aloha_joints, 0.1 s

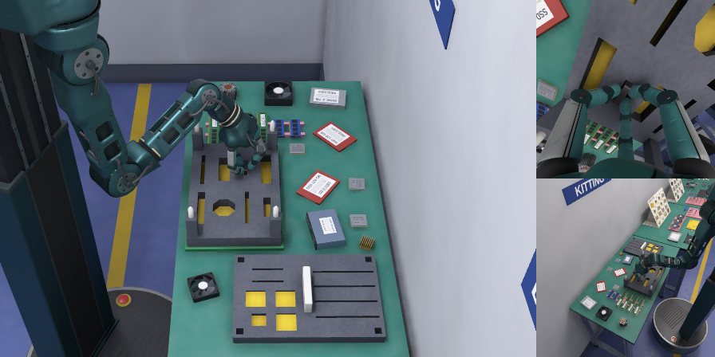R joints -64 1 114 -28 -80 -144, 290 296 58, 7 2 -100, -91 -40 -8, 12, tips 0 -18 153, 12 7 150, -11 6 150. Torso joints 731. Base. Camera 808 -923 1351, -24 66 -71, 93 36 1
[-1.115, 0.013, 1.991, -0.482, -1.389, -2.506, 0.08, 0.000, -0.018, 0.153, 0.012, 0.007, 0.150, -0.011, 0.006, 0.150, 0.731, 0.000, 0.000, 0.000]

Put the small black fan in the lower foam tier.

[-1.115, 0.013, 1.990, -0.483, -1.388, -2.506, 0.11, 0.000, -0.019, 0.152, 0.015, 0.008, 0.150, -0.014, 0.008, 0.150, 0.731, 0.000, 0.000, 0.001]
